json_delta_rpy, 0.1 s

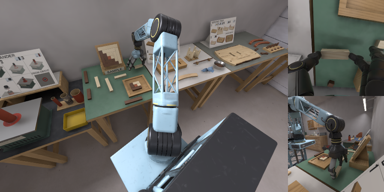R 775 -384 54, 0 3 -100, 20 98 3, 84, tips 0 -57 176, 30 106 171, 0 50 178, -30 105 170. Base. Camera -1 156 748, 48 -38 -79, -62 -78 0

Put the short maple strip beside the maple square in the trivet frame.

{"arm": {"position": {"x": -11.3, "y": 6.0, "z": 4.7}, "rotation": {"roll": -0.2, "pitch": 0.1, "yaw": -4.9}, "grip": 0.45, "index": {"index_x": 0.0, "index_y": -1.9, "index_z": 1.0}, "ring": {"ring_x": 0.0, "ring_y": -2.2, "ring_z": 1.4}}}
